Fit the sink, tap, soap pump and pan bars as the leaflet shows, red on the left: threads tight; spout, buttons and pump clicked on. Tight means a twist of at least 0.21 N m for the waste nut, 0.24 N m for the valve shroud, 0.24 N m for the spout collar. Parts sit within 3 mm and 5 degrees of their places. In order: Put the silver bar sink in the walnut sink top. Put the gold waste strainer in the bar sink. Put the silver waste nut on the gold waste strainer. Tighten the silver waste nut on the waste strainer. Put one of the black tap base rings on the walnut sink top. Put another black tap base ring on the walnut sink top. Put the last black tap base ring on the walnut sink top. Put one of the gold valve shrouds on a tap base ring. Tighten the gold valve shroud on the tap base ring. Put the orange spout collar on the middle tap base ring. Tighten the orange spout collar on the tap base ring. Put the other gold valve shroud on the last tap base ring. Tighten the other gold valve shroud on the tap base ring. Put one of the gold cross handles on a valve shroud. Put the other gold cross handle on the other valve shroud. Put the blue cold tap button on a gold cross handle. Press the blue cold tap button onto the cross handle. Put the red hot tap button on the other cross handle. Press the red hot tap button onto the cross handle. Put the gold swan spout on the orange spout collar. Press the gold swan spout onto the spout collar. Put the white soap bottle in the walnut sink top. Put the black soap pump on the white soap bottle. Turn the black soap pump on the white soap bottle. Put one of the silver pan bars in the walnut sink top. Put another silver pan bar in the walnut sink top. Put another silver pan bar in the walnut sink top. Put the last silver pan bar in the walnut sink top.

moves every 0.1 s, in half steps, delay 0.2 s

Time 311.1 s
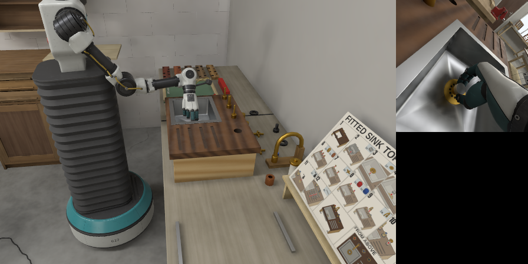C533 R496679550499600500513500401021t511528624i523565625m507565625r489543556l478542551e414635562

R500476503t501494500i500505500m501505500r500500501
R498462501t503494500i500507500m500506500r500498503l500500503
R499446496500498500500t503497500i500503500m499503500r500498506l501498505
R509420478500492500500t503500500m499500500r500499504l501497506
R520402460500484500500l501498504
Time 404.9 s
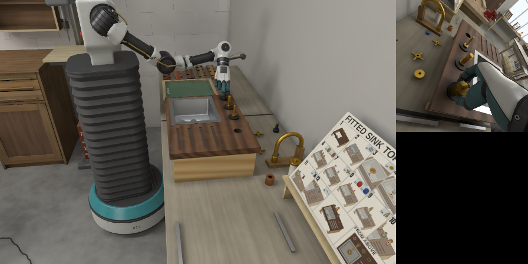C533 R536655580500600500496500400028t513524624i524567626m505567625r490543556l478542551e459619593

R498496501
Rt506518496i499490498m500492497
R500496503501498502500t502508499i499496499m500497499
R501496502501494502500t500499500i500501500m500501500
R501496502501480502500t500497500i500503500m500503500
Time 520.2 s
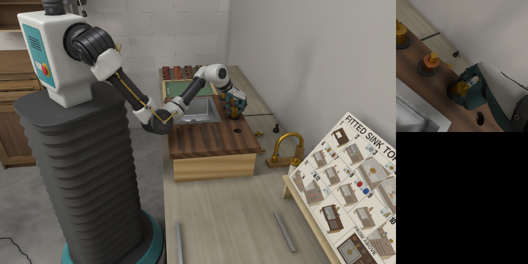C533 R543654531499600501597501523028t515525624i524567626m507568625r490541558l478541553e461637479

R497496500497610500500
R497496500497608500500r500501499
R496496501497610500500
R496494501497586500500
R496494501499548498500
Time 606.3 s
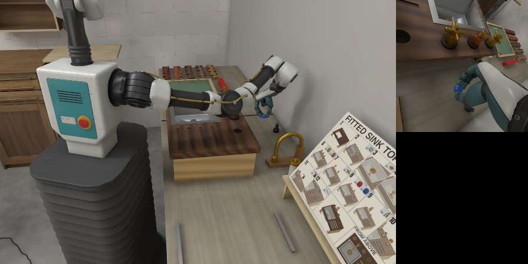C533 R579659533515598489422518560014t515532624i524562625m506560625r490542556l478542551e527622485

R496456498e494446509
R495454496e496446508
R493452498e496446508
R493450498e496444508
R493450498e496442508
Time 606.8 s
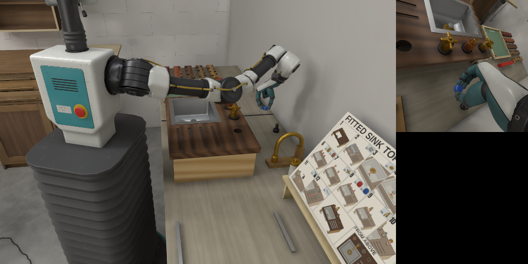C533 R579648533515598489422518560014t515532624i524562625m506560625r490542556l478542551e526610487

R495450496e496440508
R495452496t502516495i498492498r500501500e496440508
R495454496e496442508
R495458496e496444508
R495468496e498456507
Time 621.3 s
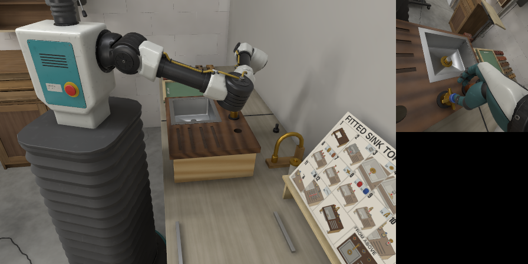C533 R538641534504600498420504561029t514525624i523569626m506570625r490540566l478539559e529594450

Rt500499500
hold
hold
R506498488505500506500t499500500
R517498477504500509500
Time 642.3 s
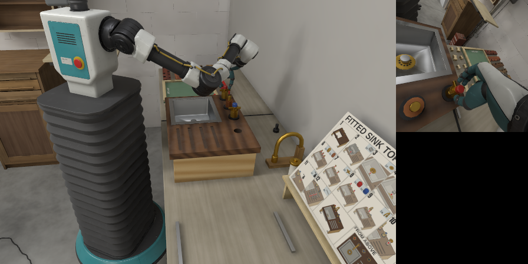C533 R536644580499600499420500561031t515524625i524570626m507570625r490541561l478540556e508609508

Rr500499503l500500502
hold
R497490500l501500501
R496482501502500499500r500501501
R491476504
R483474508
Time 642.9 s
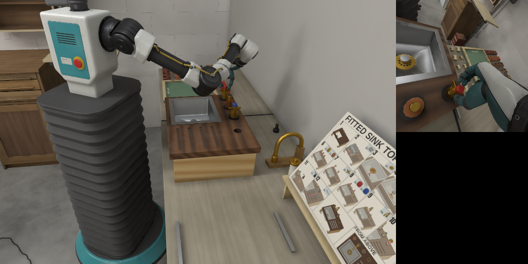C533 R536644580499600499420500561030t515525625i524570626m507569625r490540565l478539559e508609508

R476480515
R474488519
R479496516
hold
hold
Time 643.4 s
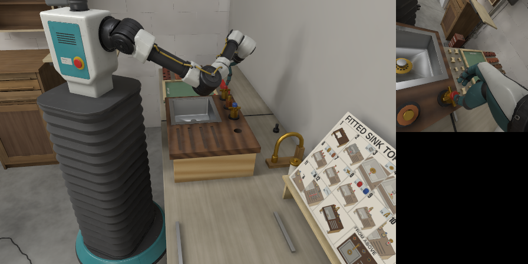C533 R533640583500600500420500561030t515525625i524570626m507569625r490540566l479539559e508609509

hold
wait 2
R497500500
R497502500
R497504500
R497504500
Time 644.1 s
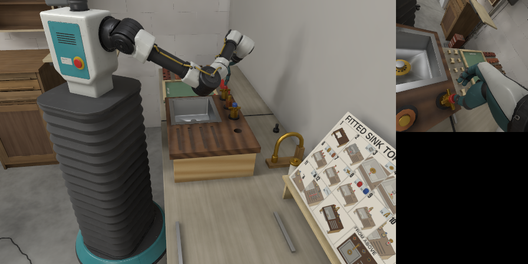C533 R532640583500600500420500561030t515525625i524570626m507569625r490540566l479539559e508609509

R497506500
R497508500
R497512500500500500500t500499500
R498514501
R498516501
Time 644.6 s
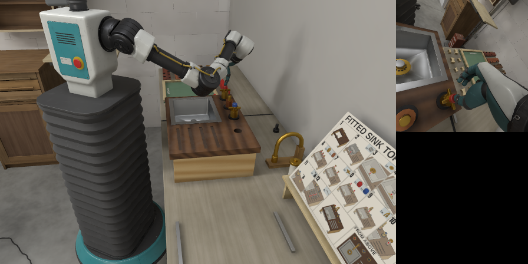C533 R532641583500600500420500561029t515525624i524570626m507569625r490540566l479539559e507610509

R498518501
R498520501
R498522501
R497524502
R497528502t501498501
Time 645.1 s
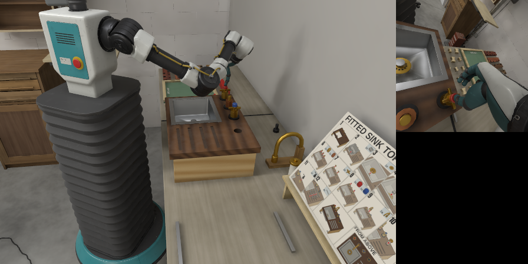C533 R532641583502600500421501561029t515525624i524570626m507569625r490540566l479539559e507610510

R497530502
R497532502
R497536502
R497538502t500497502
R501500504500500500500
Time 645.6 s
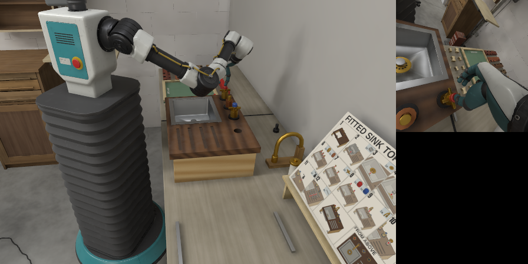C533 R532642583503600500421503561029t515525623i524570626m507569625r490540566l479539559e507611510

hold
Rt501496502
Rt499497501
hold
Rt497497500
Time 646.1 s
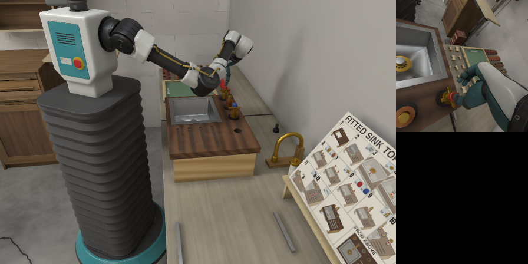C533 R533641584504600499421504561030t517525625i524570626m507569625r490540566l479539559e507611510

R500504497
R512500489502500506500
R520498480503500510500t498497500
R522510479
R514520485t500500499
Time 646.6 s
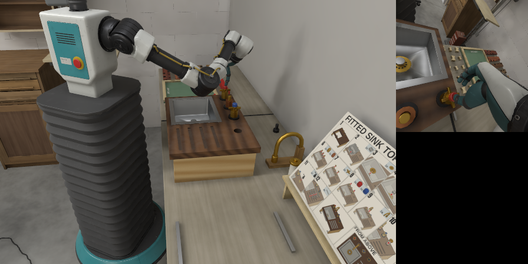C533 R533641583503600499421502561029t515526625i524570626m507569625r490540566l479539559e507610510

R502518493t501502499
hold
hold
hold
hold
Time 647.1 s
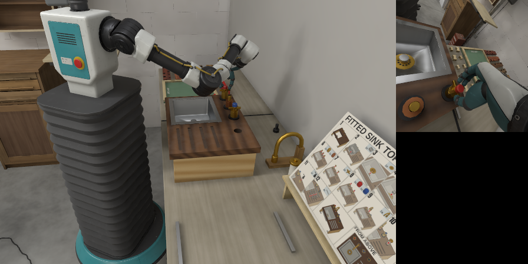C533 R536645580499600500421499561031t515524624i524570626m507569625r490540566l479539559e508609508

Rt500504500i500493499m500495500
hold
Rt500504500i500494499m500495500
Rt500503500i500495500m500495500
Rt500503500m500495500
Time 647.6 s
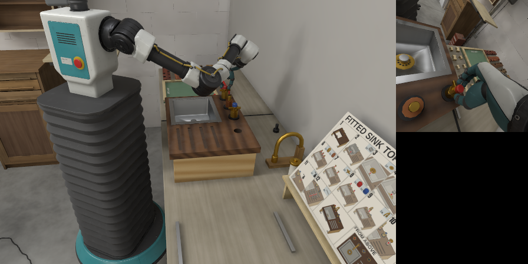C533 R536645580499600500421499561022t515527624i524564625m507565625r490540566l479539559e508609508

Rt500503500i500501500m500495500
Rt499500500i500499500m500499500
Rt500505499i499496499m499497498l500500499
Rt501510497i499494498m499495497r500500497l500500497
Rt501508498i499496499
Rt501508498i499496499r500500497
Rt501508498i499495499r500500497l501501498
Rl501501498
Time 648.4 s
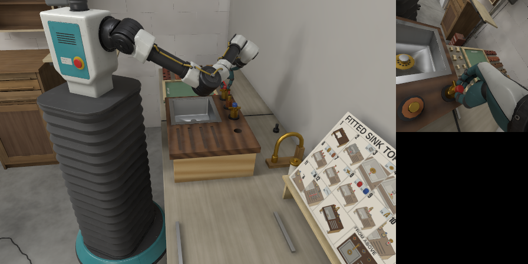C533 R536645580499600500421499561015t515530624i524561625m506561625r490540563l479540557e508609508

Rr500500497l501501498
Rt501509497m500495498r500500497l500500498
Rt501511497i499494498m500494498l500500498
R497494500t501512497i499493498r500501498l500500498
R497492500r500501498l500501498
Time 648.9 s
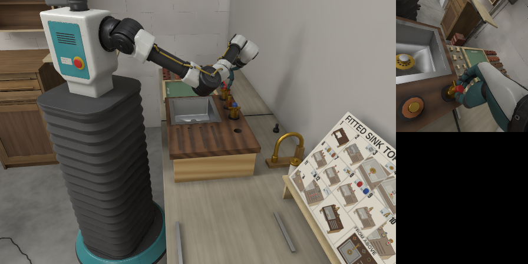C533 R536645580499600500421499561015t515531624i524561626m506561625r490540559l479541554e508609508

Rm500493497
Rt501512496i499493497r500501499
Rt501514495i498492497m500492496
Rr499502499
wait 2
R497492500t501507498i500496498m499496498
R497490500t500501500i501500500m500500501r501499500
R497484500t500498500i500502500m500502500
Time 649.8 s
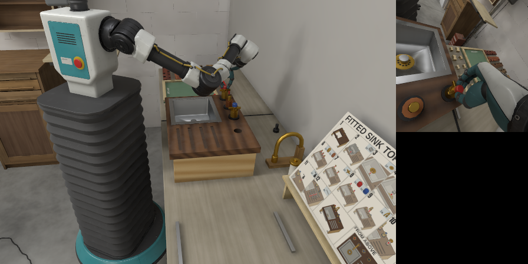C533 R536645580499600500421499561015t515531624i523561625m507561625r490543556l478542551e508609508

R499476498t500497500i499504500m501504500
R500462497m500503499
R509450496500506500500t500499500i500503500m500504500r500499502l500499501
R539444488500524500500i500502500r499499504l501497503
R574446479500542500500t500499500l500498505
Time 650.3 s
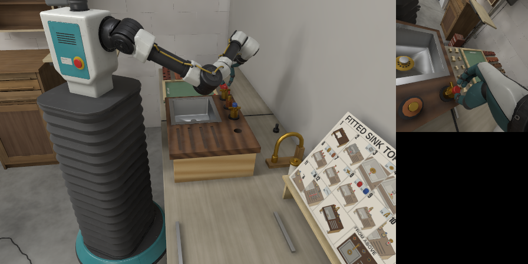C533 R536641580499600500421499561021t515528624i523564625m507564625r491542556l478542551e509607508

R600464470499556498500i500501500r500499506l500500504
R604484469499560498500t500499501l500500503
R577506476500546500500r500500504l501499503
R546518485500528500500r500500502
R516518495r500500502l500500502
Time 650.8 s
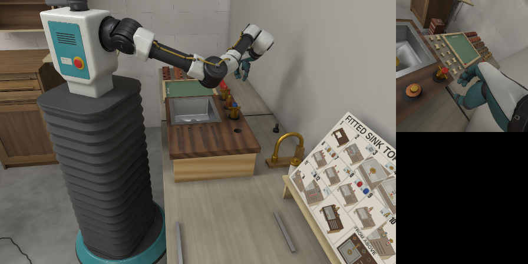C533 R557631575499600500450499586025t515527624i523567625m507567625r490540564l478539557e513598504

hold
R497500500500500497500
R496496498
hold
hold
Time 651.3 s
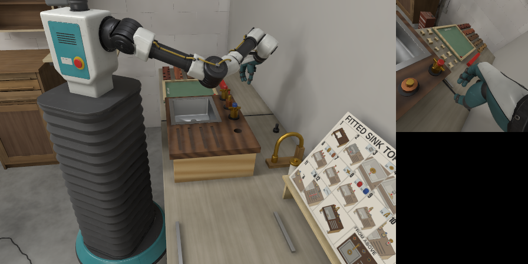C533 R561634574499600500457500590025t515527625i523567625m507567625r490540566l478539559e514598504

hold
hold
B498499501
B494497501
B490494502
B486492504
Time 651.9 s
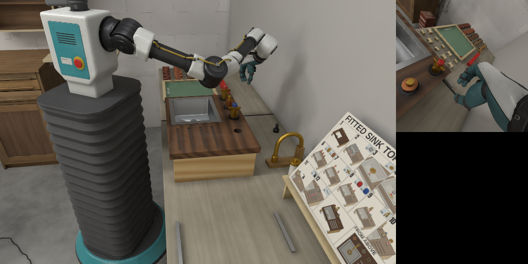C533 R561634574500600500457500590025t515527625i523567625m507567625r490540566l478539559e514598503

B482490505
B478488506
B474486506
B471484507
B468482508
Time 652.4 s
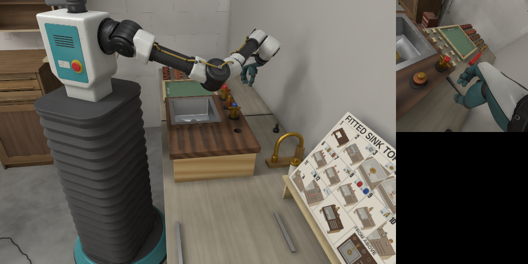C533 R562634566500600500455500589025t515527625i523567625m507567625r490540566l478539559e515598495

B466480509
B464479510
B461478511
B460477511
B458476511
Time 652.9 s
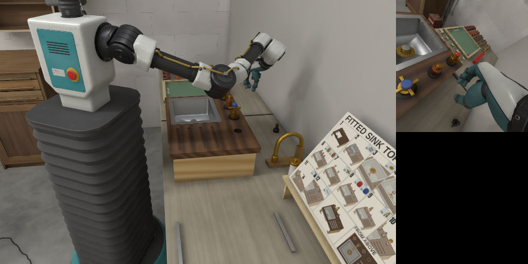C533 R563634550500600500452500588025t515527625i523567625m507567625r490540566l478539559e519598479

B458476511
B457476511
B457475511
B457475511
B458476511
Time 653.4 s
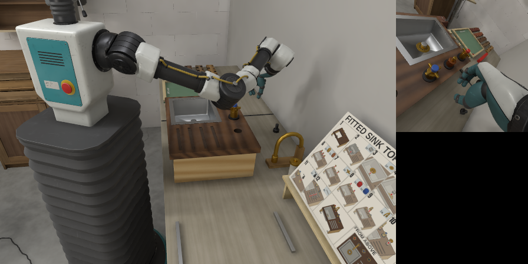C533 R565634532500600500449500586025t515527625i523567625m507567625r490540566l478539559e524598459

B459477511
B461478510
B463479509
B465481509
B468482509
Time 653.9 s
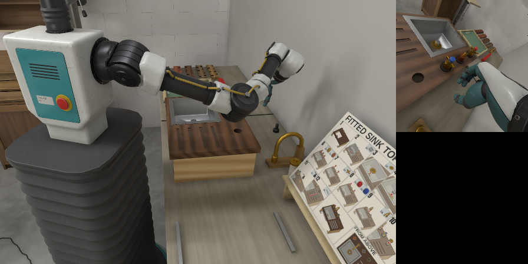C533 R569634513500600500445499584025t515527625i523567625m507567625r490540566l478539559e530598439

B471483508
R497498502 B473485507
B477487506
B481489505
B485491504
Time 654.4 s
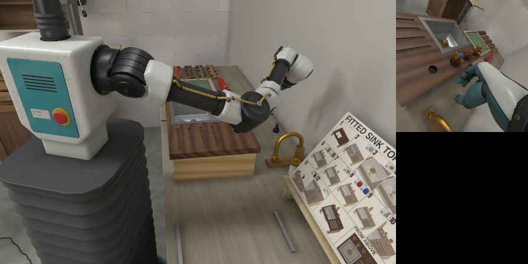C533 R571634500500600500443499582025t515527625i523567625m507567625r490540566l478539559e535598424

B488494503
B493496502
hold
hold
hold
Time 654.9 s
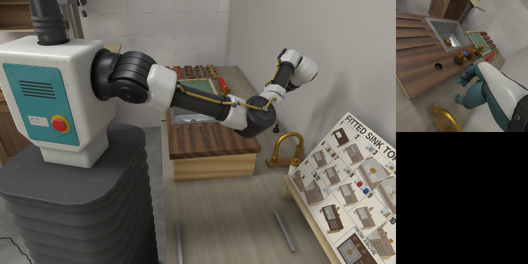C533 R573634494500600501442499581025t515527625i523567625m507567625r490540566l478539559e538598417

R513508500500510500500t500496500i500505500m500505500
R531520494500520500500
R556536491500534500500
R570544490500544500500
R576548490499548498500
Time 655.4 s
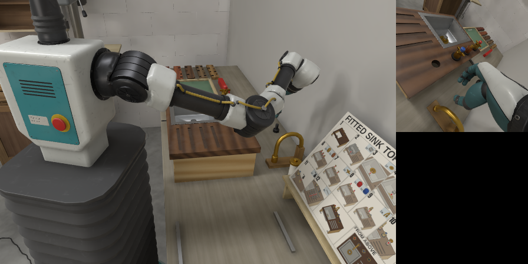C533 R577637495499600500449499586033t515523625i523571625m507571625r490540566l478539559e538598418

R572546493499546498500
R554534495499536498500
R536522495500526497500
R515510496
R503500498
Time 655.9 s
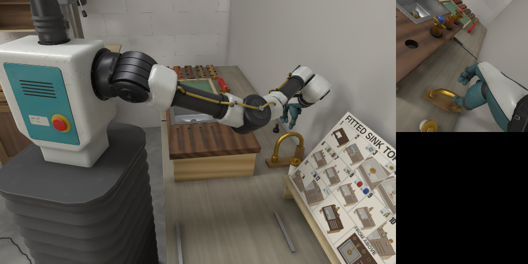C533 R594649493499600500482500598034t515523625i523572625m507572625r490540566l478539559e536600423

hold
hold
R496496498
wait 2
R496514495500502500500
R497532492
R495540494
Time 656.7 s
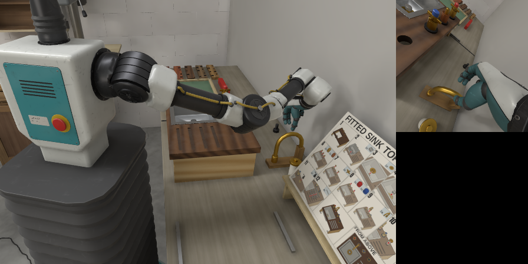C533 R596650493500600500486500599034t515523625i523572625m507572625r490540566l478539559e536600424

R495532496
R496524498
R496518498
R493510498
hold
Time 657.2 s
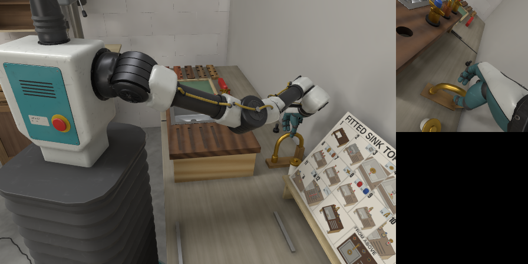C533 R596658493500600500487500599034t515523625i523572625m507572625r490540566l478539559e534602427

hold
hold
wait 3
R495492496
hold
hold
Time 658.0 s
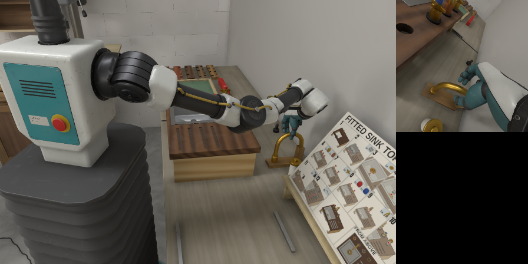C533 R596660493500600500486500599034t515523625i523572625m507572625r490540566l478539559e534602428

R493496498
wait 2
Rt500507500i500496500m500495500
hold
Rt500507500i500496500m500495500
Rt500506500i500496500m500495500
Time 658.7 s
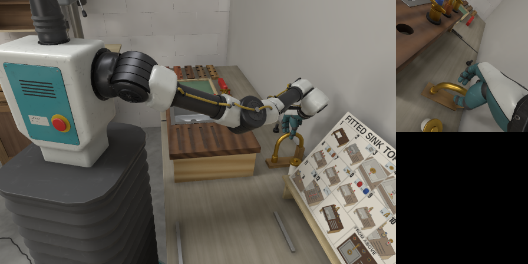C533 R596660492500600500486500599032t515524625i523571625m507571625r490540566l478539559e534602427

Rt500505500i500496500m500495500
Rt500505500i500496500m500494500
Rt500501499i500496500m500497499
Ri500496500m500500499
Ri500495500
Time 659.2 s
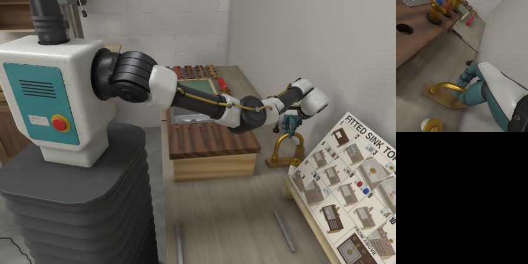C533 R596660492500600500486500599016t515533625i523564625m507563626r490540566l478539559e534602427

Rt501506498i500499499m499497499
Rt502518494i499494497m499491497r500501498l501501498
Rt503529489i498489496m499487495r500500497
Rt503531487i498486495m499485493l501500497
Rr500500497l500500498
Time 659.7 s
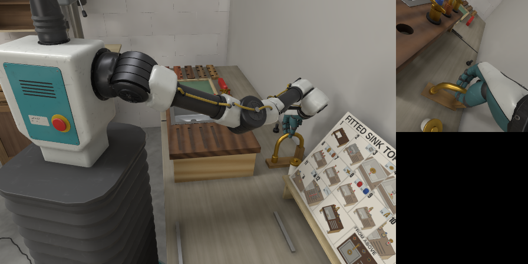C533 R596660492500600500486500599013t515533624i524561625m506562625r490540565l479539559e534602427

Rt503528487i498485494r500500497l500500498
Rr500500497l500500498
Rr500500497l501501498
R495492496
R495478496t503528488i497486495r499501497l500501498
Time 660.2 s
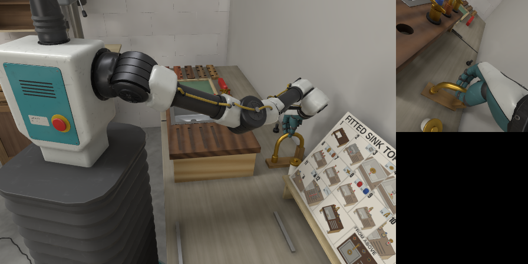C533 R596660492500600500486500599011t515535624i524561625m506562625r491540561l479540555e534602427

R495460496
R496446498500504500500
R494440499500508500500r500501499l500501498
R493434500500516500500
R492426503499526498500
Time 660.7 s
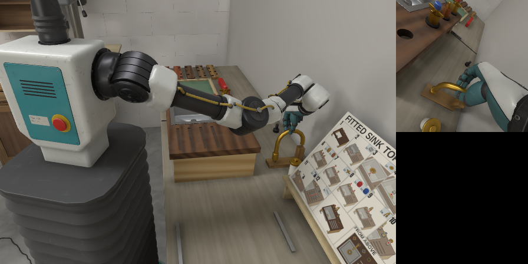C533 R596656492500600500487500599011t515535624i524561625m506561625r490541557l479541553e535601424

R492412506499542498500r500501499
R490400510502556499500
R488392514502564499500
R488390517503568500500
R486390518501570502500
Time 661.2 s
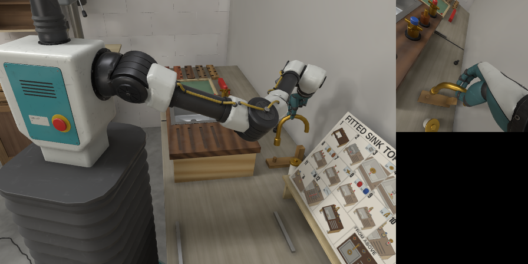C533 R595636494501600499515501599011t515535624i524561625m506561625r490542556l478542551e539596411

R489390518500570500500
R490396517500568500500
R491406514500562500500
R488424511500548500500
R490448507500534500500
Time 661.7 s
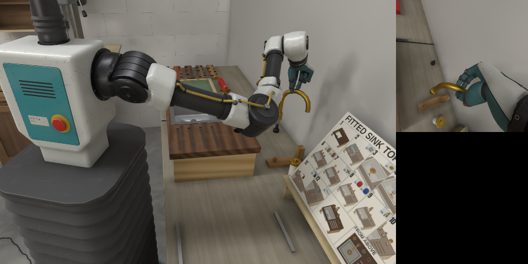C533 R593610498501600500566500575011t515535624i524561625m506561625r490542556l478542551e538596417

R494472502
R497488500498506501500
hold
R496496498
hold
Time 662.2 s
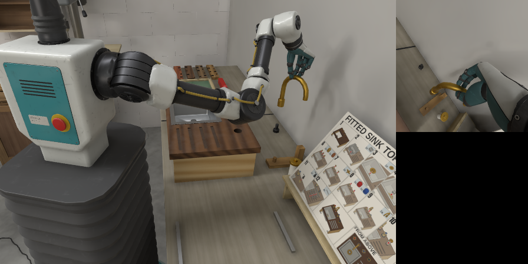C533 R592599500500600500583500555011t515535624i524561625m506561625r490542556l478542551e534598433

Rt502527488m500484492r500501500
B502504498
B505508494
B509513491
B512517489
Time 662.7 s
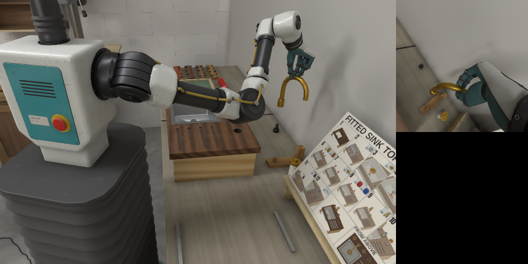C533 R592599500500600500583500555011t515535624i524561625m507561625r490543556l478542551e533598433

B515522486
B518526483
B520529481
B523533479
B525536476
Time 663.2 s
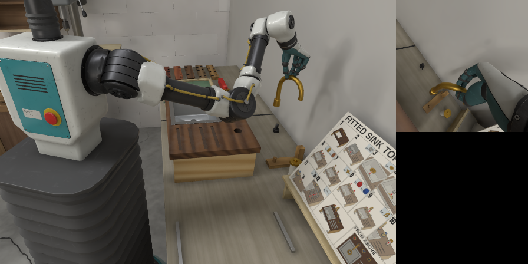C533 R587599500500600500586500551011t515535624i524561625m508561625r490543556l478542551e526598437

B528540473
B531543471
B533546470
B535549468
B536552466
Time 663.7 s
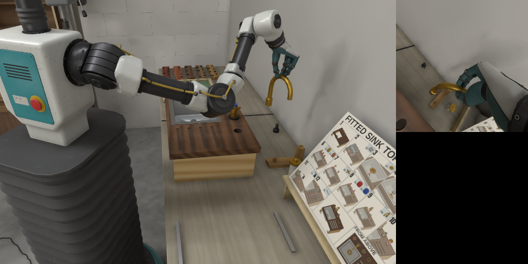C533 R578599502500600500590500543011t515535624i524561625m508561625r490543556l478542551e511598445

B538554464
B540556463
B542557462
B542558462
B543560460
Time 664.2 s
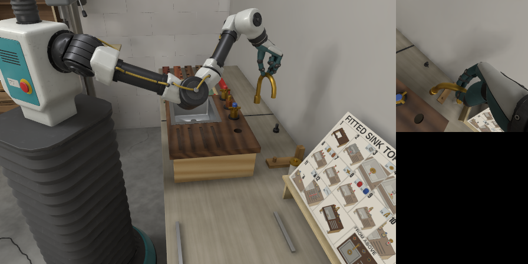C533 R565599507500600500595500531011t515535624i524561625m508561625r490543556l478542551e492598459

B544561459
B545561459
B544560460
B544560460
B544561459
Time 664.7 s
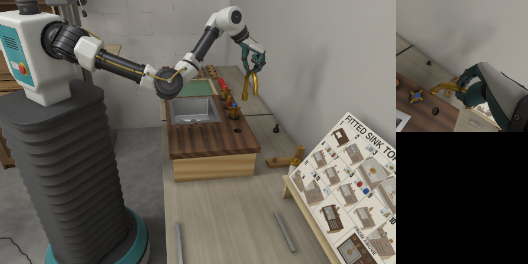C533 R552599514500600500599500516011t515535624i524561625m508561625r490543556l478542551e472598477

B543561459
B543559461
R495494504499500498500 B542557462
B541557462
B538554464
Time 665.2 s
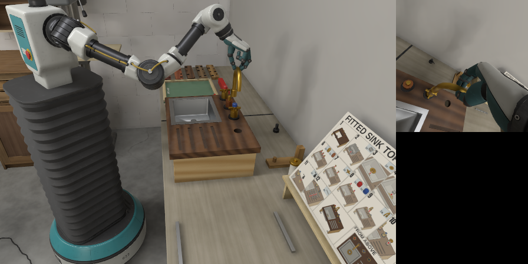C533 R540599524500600500600500501011t515535624i524561625m508561625r490543556l478542551e455598499

B537552466
B536550467
B534548468
R497494500 B532545470
B529541473
